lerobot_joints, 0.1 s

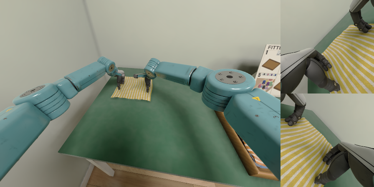R joints 108 3 -104 48 -113 57 -120, 755 -52 796, 2 0 -100, 100 -6 2, 45, tips 15 -2 125, 21 58 125, 4 58 125. L joints 97 13 -75 44 61 -55 22, 783 135 796, 3 0 -100, -98 20 -3, 46, tips 15 3 124, 21 -58 126, 4 -59 125. Torso joints 141. Base. Head 0 42. Camera 230 0 1197, 74 0 -67, 0 -100 0
{"right_j1.pos": 107.7, "right_j2.pos": 3.2, "right_j3.pos": -103.7, "right_j4.pos": 47.8, "right_j5.pos": -113.2, "right_j6.pos": 57.1, "right_j7.pos": -120.2, "right_grip.pos": 47, "right_thumb_x.pos": 15.1, "right_thumb_y.pos": -1.9, "right_thumb_z.pos": 124.6, "right_index_x.pos": 21.2, "right_index_y.pos": 57.9, "right_index_z.pos": 125.3, "right_middle_x.pos": 3.7, "right_middle_y.pos": 58.0, "right_middle_z.pos": 125.4, "left_j1.pos": 97.0, "left_j2.pos": 13.4, "left_j3.pos": -75.4, "left_j4.pos": 44.1, "left_j5.pos": 60.9, "left_j6.pos": -54.6, "left_j7.pos": 21.7, "left_grip.pos": 48, "left_thumb_x.pos": 14.8, "left_thumb_y.pos": 2.6, "left_thumb_z.pos": 124.1, "left_index_x.pos": 20.8, "left_index_y.pos": -57.9, "left_index_z.pos": 125.6, "left_middle_x.pos": 3.6, "left_middle_y.pos": -58.6, "left_middle_z.pos": 125.0, "t1.pos": 140.6, "forward.pos": 0.0, "left.pos": 0.0, "turn_left.pos": 0.0, "pan.pos": 0.0, "tilt.pos": 42.0}

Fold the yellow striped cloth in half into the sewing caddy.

{"right_j1.pos": 107.4, "right_j2.pos": 3.1, "right_j3.pos": -103.8, "right_j4.pos": 47.5, "right_j5.pos": -113.3, "right_j6.pos": 56.9, "right_j7.pos": -120.2, "right_grip.pos": 47, "right_thumb_x.pos": 15.1, "right_thumb_y.pos": -1.6, "right_thumb_z.pos": 124.7, "right_index_x.pos": 21.5, "right_index_y.pos": 58.0, "right_index_z.pos": 125.8, "right_middle_x.pos": 3.7, "right_middle_y.pos": 57.9, "right_middle_z.pos": 125.4, "left_j1.pos": 96.7, "left_j2.pos": 13.3, "left_j3.pos": -75.4, "left_j4.pos": 43.8, "left_j5.pos": 60.8, "left_j6.pos": -54.3, "left_j7.pos": 21.6, "left_grip.pos": 48, "left_thumb_x.pos": 14.7, "left_thumb_y.pos": 2.7, "left_thumb_z.pos": 124.1, "left_index_x.pos": 20.8, "left_index_y.pos": -57.8, "left_index_z.pos": 125.6, "left_middle_x.pos": 3.6, "left_middle_y.pos": -58.4, "left_middle_z.pos": 124.9, "t1.pos": 140.6, "forward.pos": -0.1, "left.pos": -0.1, "turn_left.pos": 0.0, "pan.pos": 0.0, "tilt.pos": 42.0}
